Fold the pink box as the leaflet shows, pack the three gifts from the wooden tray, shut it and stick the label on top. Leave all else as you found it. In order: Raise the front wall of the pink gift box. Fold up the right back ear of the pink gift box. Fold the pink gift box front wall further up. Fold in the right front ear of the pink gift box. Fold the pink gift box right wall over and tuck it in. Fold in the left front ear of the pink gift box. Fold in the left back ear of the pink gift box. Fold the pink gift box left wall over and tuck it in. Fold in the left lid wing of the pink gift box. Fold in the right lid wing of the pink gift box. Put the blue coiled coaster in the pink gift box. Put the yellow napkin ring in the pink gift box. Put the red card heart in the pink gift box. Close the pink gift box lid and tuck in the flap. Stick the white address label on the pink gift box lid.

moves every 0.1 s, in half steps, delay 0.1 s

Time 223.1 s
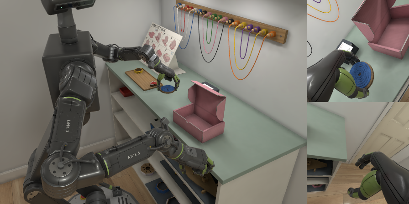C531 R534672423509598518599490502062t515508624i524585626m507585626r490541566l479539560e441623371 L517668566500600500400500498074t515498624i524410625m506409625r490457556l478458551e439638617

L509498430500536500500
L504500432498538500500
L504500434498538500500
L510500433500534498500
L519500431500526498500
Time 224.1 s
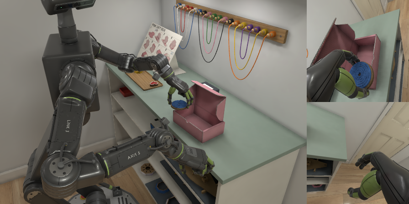C531 R534672423510598518599490502062t515508624i524585626m507585626r490541566l479539560e441623371 L531669527499600500405499530074t515498624i524410625m506409625r490457556l478458551e464644594

L553502427500462498500e553492403
L555502429500462498500
L550502434500464498500
L530500459500478498500
hold
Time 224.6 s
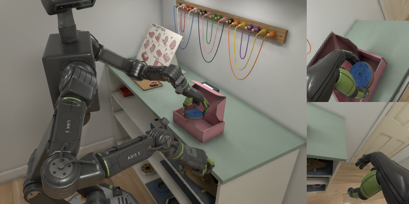C531 R534672422509598518599490502062t515508624i524585626m507585626r490541566l479539560e441623371 L546671508499600501400499494074t515498624i524410625m506409625r490457556l478458551e478642567

hold
L495498506498500500500
L500500504498498500500
L517510512500488500500
L532520519500476500500
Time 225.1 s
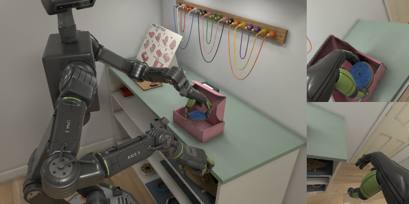C531 R534672423510598518599490502062t515508624i524585626m507585626r490541566l479539560e441623371 L548671507500600500400500490074t515498624i524410625m506409625r490457556l478458551e479642565

L536528523500472500500e509486485
L530534523500474498500e513480493
L519544516e510484499
L507556507498496500500e502498500
L500560504e496506498
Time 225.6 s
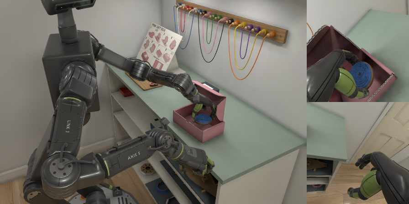C531 R534672423509598518599490502062t515508624i524585626m507585626r490541566l479539560e441623371 L556681511500600501404500470074t515498624i524410625m506409625r490457556l478458551e481639562

L498560502e498504496
L498546502e500500496
L498530502e502498496
L498514502e502496496
hold
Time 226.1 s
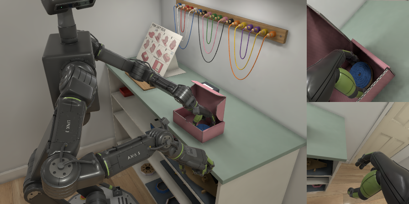C531 R534672423509598518599490502062t515508624i524585626m507585626r490541566l479539560e441623371 L556695512500600500405500470074t515498624i524410625m506409625r490457556l478458551e481639562

hold
Lt499487501i499507501m501505500
Lt500496500i500502500m500502500
Lt500501500i500499500m500499500
Lt501503500i500497500m500497500
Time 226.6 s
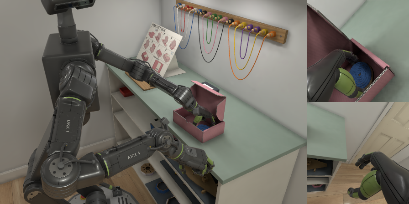C531 R534672423509598518599490502062t515508624i524585626m507585626r490541566l479539560e441623371 L556695512500600500405500470075t514499624i524409625m506409625r490457556l478458551e481639562

hold
Lt500501500
Lt500503500i500497500m500496500
Lm500495501
Lt500504500m500494501
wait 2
Lt500502499m500496500
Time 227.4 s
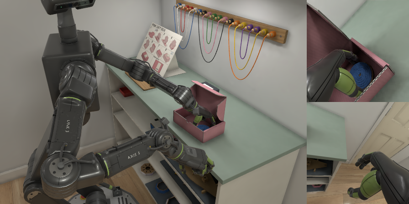C531 R534672423510598518599490502062t515508624i524585626m507585626r490541566l479539560e441623371 L556695512500600500405500470085t515504625i524404625m506404625r490457556l478458551e481639562

Lt500498500i500501500m500501500r500503510l501503508
Lt500492501i499504500m500504500r500503509l501502507
Lt501487502i499507501m500508500r500501504l500501503
L498494502t500491501i500503501m500505500r500500497l500500498
L496462502t500496500i500502500m500504500r500500497l501500498
L498426502t500499500i500501500m500501500r500500497l501499498
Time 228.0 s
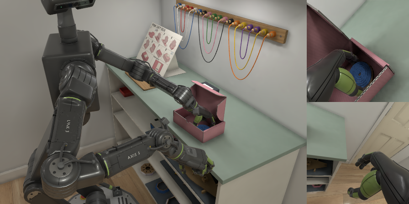C531 R534672423510598518599490502062t515508624i524585626m507585626r490541566l479539560e441623371 L556695512500600500405500470075t515498625i523407626m506407625r490459562l478461556e481639562

L496412500t500504499i500499499m500499500r500499499l500499499
L488418497500502500500r500500501l500500501
L471432485500516500500i500499500r500500503l500501503e510476519
L454448480500530500500t500502500i500497500m500497500
L444464493502536500500t500501500i500498500r500500502
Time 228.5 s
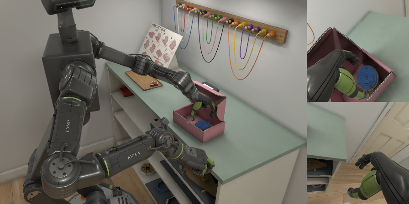C531 R534672423510598518599490502062t515508624i524585626m507585626r490541566l479539560e441623371 L554675510500600500403500475080t515501624i524406625m506406625r490459561l479461556e484633567

L455476508500530500500r500500502l500500502
L477490510
Lr500500502l500500502
hold
L496496502500502500500r500500502
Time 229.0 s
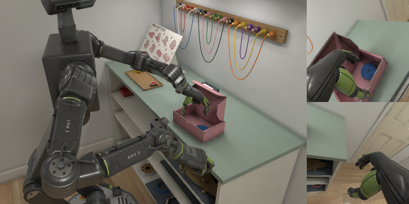C531 R534672423510598518599490502062t515508624i524585626m507585626r490541566l479539560e441623371 L545670510500600500400500495083t515502624i524404625m506404625r490459565l478461559e482632575

L491494505500504500500
L482494516500510500500
R498496504 L464496541500522500500
L450496564500532500500
L445496573500536500500
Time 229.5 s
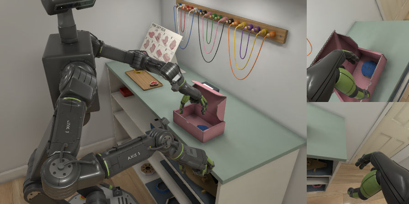C531 R534672422509598518599490502062t515508624i524585626m507585626r490541566l479539560e441623371 L541669513500600500400500504083t515502624i524404625m506404625r490459566l478461560e479633581

L445496573500536500500
L445496573500536500500e441482591
L447496571500534502500
L455496568500528502500
L466498565500514500500
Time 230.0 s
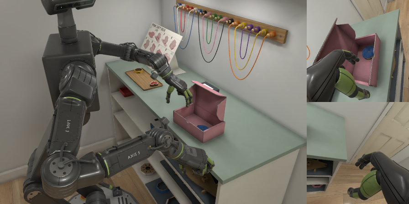C531 R534672423510598518599490502062t515508624i524585626m507585626r490541566l479539560e441623371 L526668533501600500407500537083t515502624i524404625m506404625r490459566l478461560e463630607

L475498568500492500500
L483496569500472502500
L489496569500464502500
L491496571500462500500
L487498573500462500500
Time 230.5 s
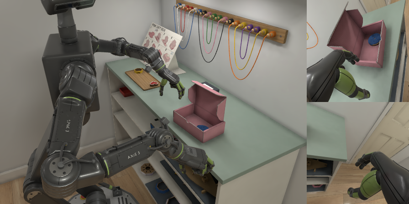C531 R534672423509598518599490502062t515508624i524585626m507585626r490541566l479539560e441623371 L520668553500600500403500524083t515502624i524404625m506404625r490459566l478461560e447627619

L481498577500466500500
L475498578500472500500e449474531
L470498580500478500500e441470533
L464498587500480500500
L459500593500482500500
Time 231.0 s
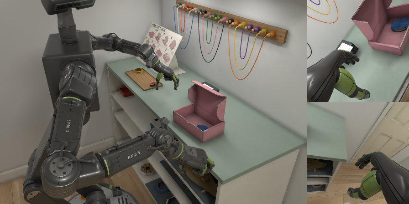C531 R534672423510598518599490502062t515508624i524585626m507585626r490541566l479539560e441623371 L514668572500600500400500498083t515502624i524404625m506404625r490459566l478461560e435622626

L457498596500482500500
L457498596500482500500m500501500
L457498594500482500500
L457498596500480500500
L459498597500480500500
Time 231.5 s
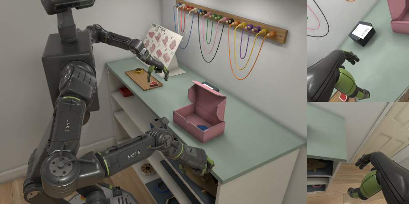C531 R534672423510598518599490502062t515508624i524585626m507585626r490541566l479539560e441623371 L503668598500600500402500481083t515502624i524404625m506404625r490459566l478461560e413610632

L459498597500480500500t500499500i500501500
L459500597500482500500
L457500596500482500500
L457498594500480500500
L459498597500480500500
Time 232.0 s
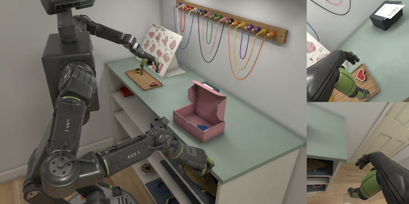C531 R533672423510598518599490502062t515508624i524585626m507585626r490541566l479539560e441623371 L491668624500600500407500463082t515501624i524405625m506405625r490459566l478461560e396597631

L459500597500482500500e469478491
L459498595500480500500e475484492
L459498597500480500500e485482493
L457500596502480502500m500501500
L459498595502482500500
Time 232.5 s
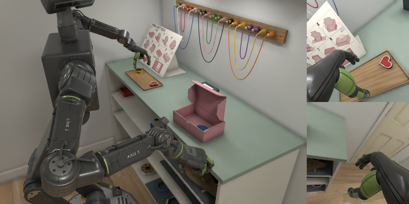C531 R534672423510598518599490502062t515508624i524585626m507585626r490541566l479539560e441623371 L479668650501600499416500446081t515501624i524405625m506405625r490459566l478461560e389589628

L459496595500482500500
L459498595500480500500
L459498595500480500500t500499500
L459500597502480500500
L464498583502484500500
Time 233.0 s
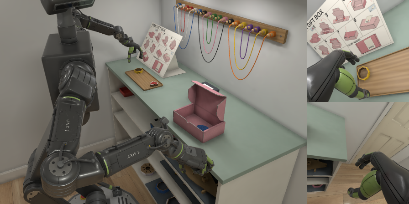C531 R533672423510598518599490502062t515508624i524585626m507585626r490541566l479539560e441623371 L467667677500600499427500432081t515501624i524405625m506405625r490459566l478461560e388588628

L482498544
L495498512
hold
hold
L500496498500498500500
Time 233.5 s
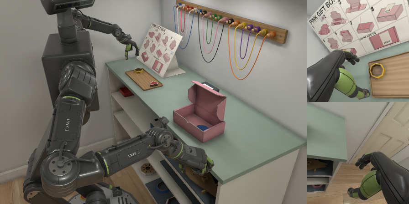C531 R533672423510598518599490502062t515508624i524585626m507585626r490541566l479539560e441623371 L462668688500600500432500427080t515500624i524405625m506405625r490459566l478461560e389589629

hold
R500500498
hold
hold
R500500498 L504510496500516500500
L511520493500530500500i500501500
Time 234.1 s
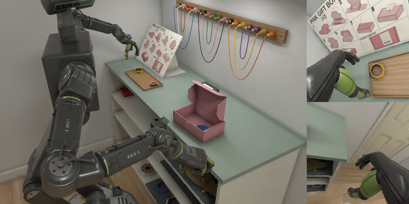C531 R533672423510598518599490502062t515508624i524585626m507585626r490541566l479539560e441623371 L462667688500600500432500426080t515500624i524405625m506405625r490459566l478461560e389589629

L513524493500536500500
L513524495502536500500
R500500498 L513522495502536500500
L513522493500536500500t500499500i500501500m500501500
L513522493500536500500
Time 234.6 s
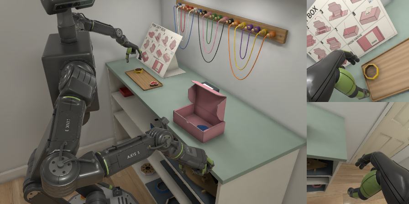C531 R533672423510598518599490502062t515508624i524585626m507585626r490541566l479539560e441623371 L465674687500600500413500451080t515500624i524406625m506405625r490459566l478461560e393595630

L513524493502538500500
L513524493502538500500
L513522493500536500500
L513524493500536500500
L513526493502534500500
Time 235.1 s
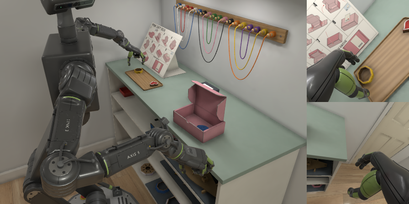C531 R533672423510598518599490502062t515508624i524585626m507585626r490541566l479539560e441623371 L469681685500600500401500483078t515499624i524407625m506406625r490459566l478461560e401602632

L509532495502526500500
L504538496500518500500
L502546498
L500550498
L498532498502500500500
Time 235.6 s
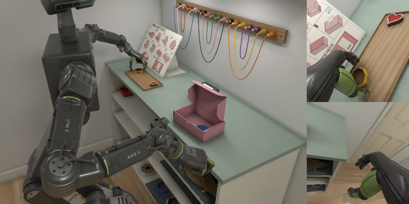C531 R534672423510598518599490502062t515508624i524585626m507585626r490541566l479539560e441623371 L471691684501600499400501505078t515499624i524407625m506406625r490459566l478461560e411612632

L498510500
hold
hold
Lt500494500i500507500m501506500
Lt500488500i500513500m500512500
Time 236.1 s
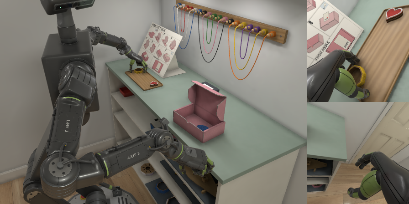C531 R533673422510598518599490502062t515508624i524585626m507585626r490541566l479539560e441623371 L471694684500600500400500504078t515500624i524407625m506406625r490459566l478461560e413614631

Lt500487500i500513500
Lt500487500i500512500m500512500
Lt500487500i500505500m500505500
Lt500488500i500505500m500505500
Lt500498500i500501500m500501500
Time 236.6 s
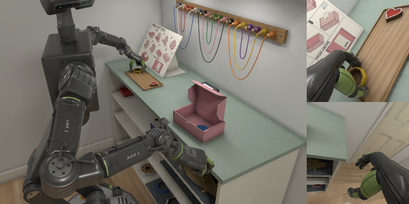C531 R533672422510598518599490502062t515508624i524585626m507585626r490541566l479539560e441623371 L470694684500600500400500504055t515491624i524421625m506420625r490459566l478461560e413614631

Lt500494500i500504500m500503500r500500499l501500499
Lt501489500i499506500m500506499r500500497l501500497
L500510498t501485499i499506499m500507499
Lt501484499r500500497l501500497
Lt501483498i500505499m500508498r500500497l501500497
Li500504500
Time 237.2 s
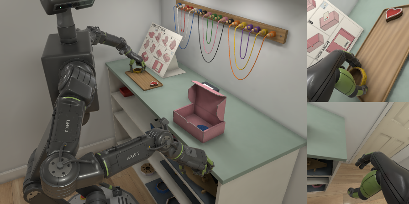C531 R533672422510598518599490502062t515508624i524585626m507585626r490541566l479539560e441623371 L470694684500600500400500504050t515489624i523427625m506421625r490459563l479461557e413614631

Lm500509499r500500497l500500498
Lt501483499m500510499r499500497l500500498
hold
Lr500499497l500499498
hold
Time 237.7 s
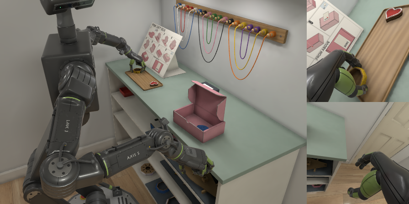C531 R533672422510598518599490502062t515508624i524585626m507585626r490541566l479539560e441623371 L470694684500600501400500504049t515489624i523429625m506422625r490460559l479461553e413614631

hold
L502506498t500491499m500505499
L502502498t500499500i500501500m500501500r500501501l500501501
L502496498t500502500i500498500m500498500
L500492498t500501500m500499500
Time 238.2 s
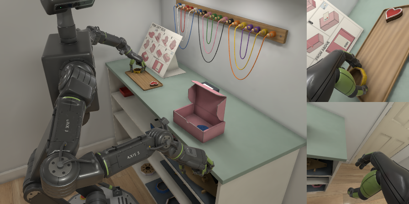C531 R533672423510598518599490502062t515508624i524585626m507585626r490541566l479539560e441623371 L471694684500600500400500505050t515490624i523429625m506422625r491459558l479460552e412614631

L500488498t500502500i500496500m500497500
L500484498t500501500i500498500m500499500
L498484500t500506500i500487500m500492500r500500502l500500502
L498484500t500503500m500494500l500499504
L498484498t500504500i500487500m500492500r499499504l500500504
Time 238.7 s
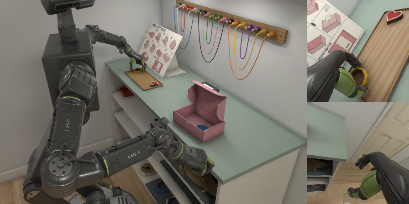C531 R534672423510598518599490502062t515508624i524585626m507585626r490541566l479539560e441623371 L471691684500600500400500505062t515495624i523419625m506416625r491460559l478461554e411612632

L498484498t500502500i500493500m500495500r499500504
L498482500t500504500i500494500m500494500r500501503l500500502
L496482500500498500500i500496500r500501503
L494480499500484500500r500500502l501500502
L494476499500470500500
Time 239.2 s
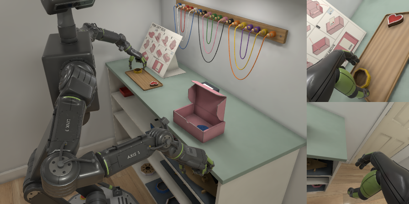C531 R534672423510598518599490502062t515508624i524585626m507585626r490541566l479539560e441623371 L470687684500600500400500502077t515499624i523407625m506407625r490461564l478460558e409609632

L490472501500464500500r500499501
L488468501500462500500t500501500i500499500m500499500l500500501
L488464501500462500500
L488464501498462500500
L488466501498462500500
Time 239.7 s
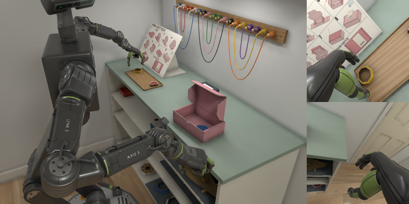C531 R533672423510598518599490502062t515508624i524585626m507585626r490541566l479539560e441623371 L467679685500600500405500468079t515500624i523406625m506406625r490460566l479461560e398600631

L488468501500462500500
L488466501500462500500
L488466501500462500500e485464493
L488466503500460498500e491460493
L490468501498464498500e494470495
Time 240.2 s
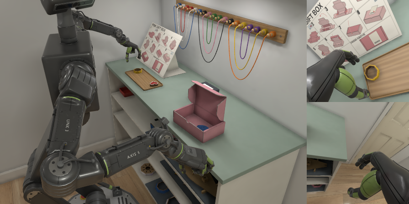C531 R533672423510598518599490502062t515508624i524585626m507585626r490541566l479539560e441623371 L464671686500600501422500437079t515501624i523406625m506406625r490460566l479461560e391591629

L494478501498478500500
hold
L500498500500498500500
hold
hold
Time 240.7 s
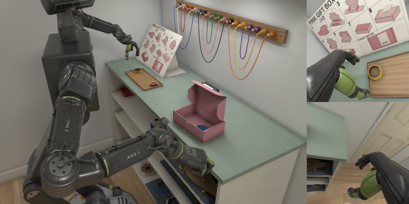C531 R533672423510598518599490502062t515508624i524585626m507585626r490541566l479539560e441623371 L463667686500600500432500427079t515501624i523406625m506406625r490460566l479461560e390587628

L502510496500516500500
L507520495500530500500
L511524495500536500500
L510524497500536500500
L508524497502536500500
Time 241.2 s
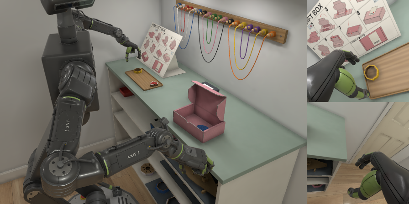C531 R533672423510598518599490502062t515508624i524585626m507585626r490541566l479539560e441623371 L465672685500600499418500443079t515501624i523406625m506406625r490460566l479461560e391590629

L509522495502536500500
L511520495500536500500
L511522495500536500500t500499500i500501500m500501500
L509522495502536500500
L509524495502536500500t500498500
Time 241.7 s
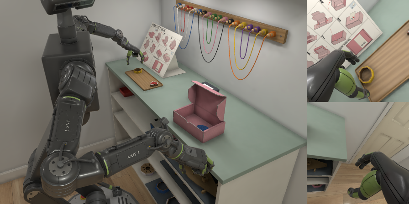C531 R533672423510598518599490502062t515508624i524585626m507585626r490541566l479539560e441623371 L467679684500600500404500474079t515500624i523407625m506406625r490460566l479461560e396598631

L511524495500536500500t500499500
L510528497500536500500
L506532497502528500500
L502538496502516500500
L500546498500508500500
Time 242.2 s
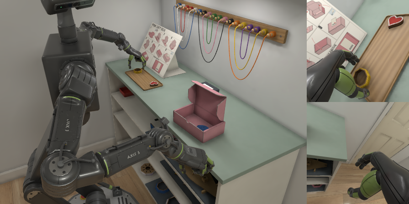C531 R534672423510598518599490502062t515508624i524585626m507585626r490541566l479539560e441623371 L469687684500600500400500503077t515499624i523407625m506407625r490460566l479461560e406607632

L500550498
L500532498
hold
hold
L498510500
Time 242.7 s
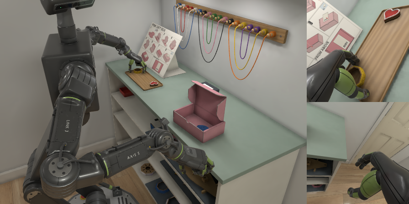C531 R533673422510598518599490502062t515508624i524585626m507585626r490541566l479539560e441623371 L470694684501600500400501505078t515500624i523407625m506407625r490460566l479461560e411614631

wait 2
Lt500493500i500507500m500506500
Lt500487500i500513500m500512500
Li500513500
Lt500486500i500511500m500512500
Lt500487500i500505500m500505500
Lt500488500i500505500m500505500
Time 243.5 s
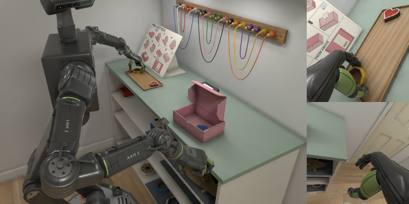C531 R533672422510598518599490502062t515508624i524585626m507585626r490541566l479539560e441623371 L469694684500600500400500505056t515491624i524421625m507420625r490460566l479461560e411614631

Lt500494500m500504500
Li500502500m500503500
Lt501491500i500503500m500505499r500500497l500500498
Lt501485499i500505499m500507498l501500497
Lr500500497
Lt501483499i499506500m499508499r500500497l501499497
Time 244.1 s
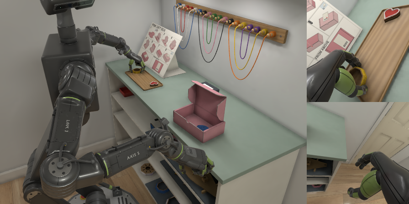C531 R533672422510598518599490502062t515508624i524585626m507585626r490541566l479539560e441623371 L469694684500600500400500505051t515489624i524425625m507421625r490460563l479461557e411614631

Li499504500m499509499r500500497
hold
Lt501484498i500504499m500511498r500500497l500500498
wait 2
Lt501483498m500510498r500499498l500499498
hold
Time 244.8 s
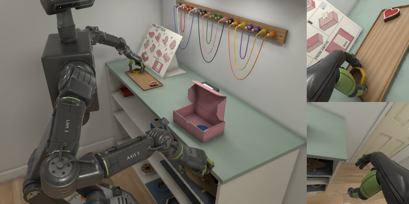C531 R533672422510598518599490502062t515508624i524585626m507585626r490541566l479539560e441623371 L469694684500600500400500505049t515489624i523429625m506421625r490459558l479459552e411614631

hold
L500476498i500502500r499499499l500499499
L496440498
L484410502
L474404498t500484498i499503499m500511498r500498499
L479410484
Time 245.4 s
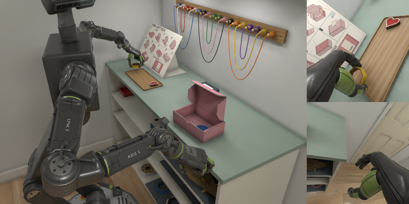C531 R534672423510598517599490502062t515508624i524585626m507585626r490541566l479539560e441623371 L467681684500600500400500505048t516488624i524428625m506421625r490458556l478458551e405606632

L491430467
L509454445
L527476424
L537490411
L539496405
